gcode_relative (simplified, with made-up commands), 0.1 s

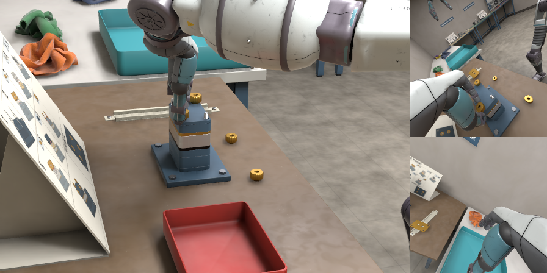R 545 -429 445, 0 0 -100, 100 0 0, 119, tips 21 -14 152, 30 130 154, 6 130 155. L 726 204 135, 2 0 -100, 19 98 0, 14, tips 21 -34 153, 23 -82 155, 9 -55 93. Camera 837 1342 585, -12 -91 -40, -99 13 1

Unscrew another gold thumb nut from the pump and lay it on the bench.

T1 G91 G1 X0.1 Y0.0 Z0.0
T2 G91 G1 X-1.1 Y0.1 Z-0.2 A0.1 B0.4 C-7.4 S8.2
